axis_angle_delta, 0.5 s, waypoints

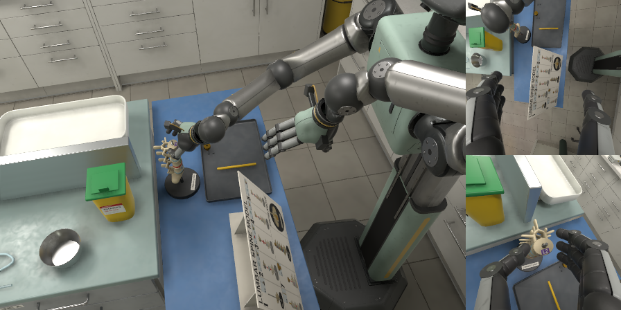R 726 -133 276, 57 -46 -68, -29 -89 35, 42, tips 0 -31 145, 23 29 146, 0 29 147, -23 30 147. L 394 147 541, 25 -26 -93, -97 -4 -25, 126, tips 0 76 145, 23 -74 147, 0 -74 147, -23 -74 147. Base. Camera 572 718 1274, -3 -61 -79, -99 10 -4

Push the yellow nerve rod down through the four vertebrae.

right position: -3.4 2.1 2.8; rotation: 0.61 0.22 0.76 0.5; gripper: 4.3; thumb: 0.0 0.0 0.0; index: 0.0 0.0 0.0; middle: 0.0 -0.1 0.0; ring: 0.0 0.0 0.0
left rotation: 0.53 -0.75 0.40 0.1
base: 0.0 0.0 0.0
